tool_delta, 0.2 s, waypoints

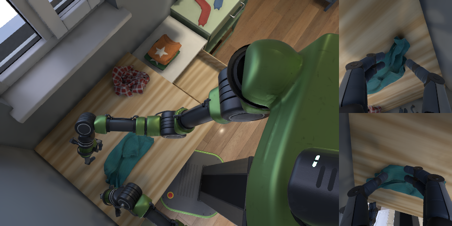R -325 1026 100, -1 99 -11, 28 11 95, 34, tips 0 -25 144, 12 26 145, -12 26 146. L -223 1057 -74, -14 99 8, -97 -12 -22, 44, tips 0 31 146, 12 -30 147, -12 -30 147. Base. Camera 1918, 3 96 28, 100 -3 0

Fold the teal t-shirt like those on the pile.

R482477506496507485511t500493502i500504501m500504501 L503495488497497519501t500500500i500500500m500500500 B500500500
